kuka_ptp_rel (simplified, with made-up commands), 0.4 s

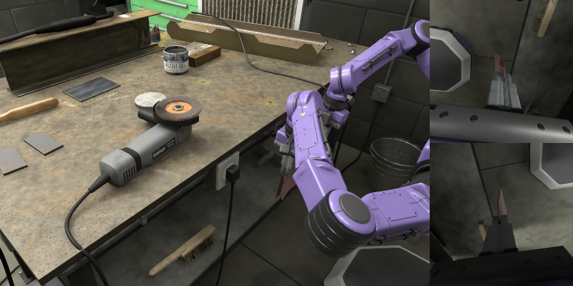R joints 129 13 72 103 -34 -79 12, 404 64 750, 8 14 -99, -100 0 -9, 3. L joints 131 70 67 126 -37 -112 1, 405 253 749, 9 0 -100, 100 0 9, 3. Torso joints 429. Camera 79 936 1350, 54 -61 -58, -75 -67 1

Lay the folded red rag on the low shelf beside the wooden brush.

R: PTP_REL {A1 0.23, A2 -0.08, A3 -0.13, A4 -0.10, A5 0.26, A6 0.08, A7 -0.19}
R: GRIP(0.2)
L: PTP_REL {A1 0.26, A2 -0.08, A3 -0.09, A4 -0.07, A5 0.23, A6 -0.09, A7 0.03}
L: GRIP(0.0)
SET_torso({t1 -36.5})
